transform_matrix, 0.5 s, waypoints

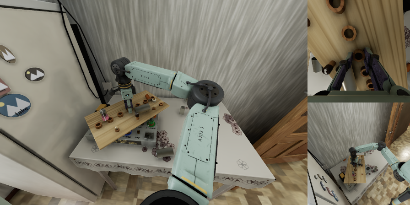R 618 321 163, 0 0 -100, 77 64 0, 30. Base. Head 20 38. Camera 237 30 563, 74 27 -62, 34 -94 0
matrix: -0.640 0.768 -0.002 0.618 0.768 0.640 -0.002 0.321 0.000 -0.003 -1.000 0.163; gripper: 0.030
base: 0.000 0.000 0.000
head: 0.350 0.663

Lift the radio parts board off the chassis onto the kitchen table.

matrix: -0.636 0.771 0.005 0.617 0.771 0.636 0.003 0.321 -0.001 0.006 -1.000 0.177; gripper: 0.019
base: 0.000 0.000 0.001
